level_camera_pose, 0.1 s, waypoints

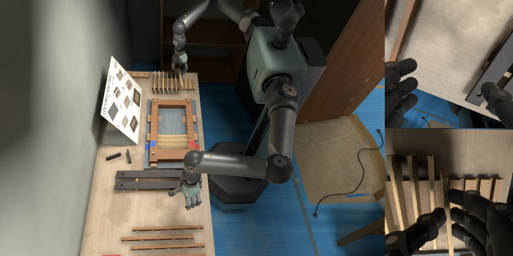R 25 1193 1314, 6 100 1, 99 -6 14, 0, tips 0 -11 144, 23 7 147, 0 7 146, -23 7 147. L 80 1152 471, 0 100 1, -42 0 91, 72, tips 0 46 145, 23 -44 147, 0 -44 146, -23 -44 147. Base. Camera 1289, 7 81 59, 100 -9 0
R506798578506600501599494514000t500500500i500500500m500500500r500500500 L520788368500600501458500591072t500500500i500500500m500500500r500500500 B500500500

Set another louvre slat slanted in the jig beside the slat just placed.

R502790556493600495588509546000t500528484i500485494m500487494r500484493 L520788368500600501459499591073i500499500r500499500 B499500500
